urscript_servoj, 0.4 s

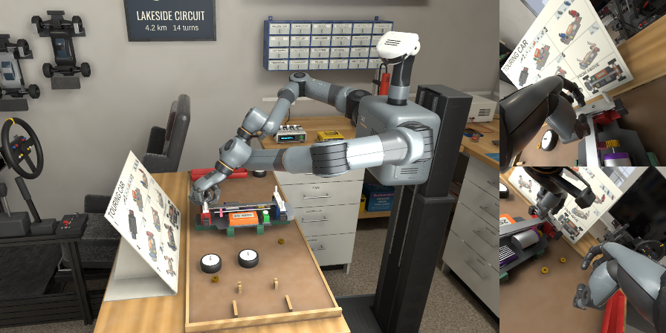R joints 81 72 -88 119 56 -53 67, 603 -132 134, 0 0 -100, 98 22 0, 16, tips 17 23 107, 26 69 109, 6 44 75, -13 40 67. L joints 85 39 -92 85 51 -71 93, 705 69 96, 4 8 -100, -95 -30 -6, 5, tips 17 -30 107, 25 -59 108, 6 -45 64, -14 -43 56. Torso joints 658. Base. Camera 670 1166 737, -10 -91 -41, -99 10 1
servoj([1.4215, 1.2480, -1.5356, 2.0698, 0.9696, -0.9228, 1.1766]) # right
rq_move(212) # right
set_thumb([0.017, 0.023, 0.107]) # right
set_index([0.026, 0.069, 0.109]) # right
set_middle([0.006, 0.044, 0.075]) # right
set_ring([-0.013, 0.040, 0.067]) # right
servoj([1.4871, 0.6767, -1.6127, 1.4833, 0.8872, -1.2398, 1.6298]) # left
rq_move(242) # left
set_thumb([0.017, -0.030, 0.107]) # left
set_index([0.025, -0.059, 0.108]) # left
set_middle([0.006, -0.045, 0.064]) # left
set_ring([-0.014, -0.043, 0.056]) # left
set_torso([0.658])
set_base([0.000, 0.000, 0.0000])

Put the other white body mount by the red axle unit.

servoj([1.4218, 1.2485, -1.5355, 2.0712, 0.9688, -0.9237, 1.1776]) # right
set_thumb([0.017, 0.024, 0.107]) # right
set_ring([-0.013, 0.040, 0.066]) # right
servoj([1.4845, 0.6815, -1.6121, 1.4931, 0.8826, -1.2433, 1.6362]) # left
rq_move(255) # left
set_thumb([0.019, -0.037, 0.105]) # left
set_index([0.025, -0.052, 0.105]) # left
set_ring([-0.013, -0.043, 0.056]) # left
set_base([0.000, 0.000, -0.0005])
